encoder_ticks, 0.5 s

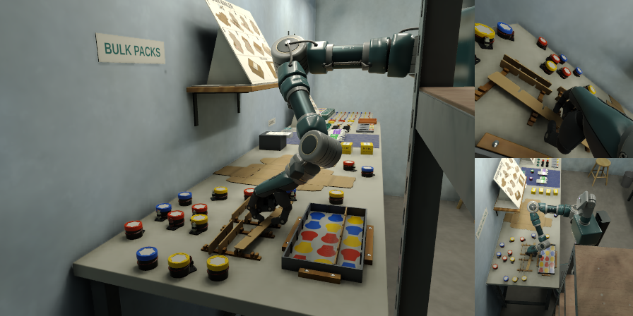R joints 94 19 -133 120 -142 82 -39, 449 -45 15, 6 -2 -100, 93 -35 6, 8, tips 18 30 107, 18 62 108, 6 45 64, -10 41 58, -22 41 53. Torso joints 694. Base. Camera 427 739 367, 11 -97 -23, -99 -11 -3
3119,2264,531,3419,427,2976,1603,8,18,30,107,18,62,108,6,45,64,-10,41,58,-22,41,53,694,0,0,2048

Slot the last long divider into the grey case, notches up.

3134,2269,539,3433,441,2981,1597,0,18,33,105,19,57,106,6,45,64,-11,41,57,-21,41,52,694,0,0,2048
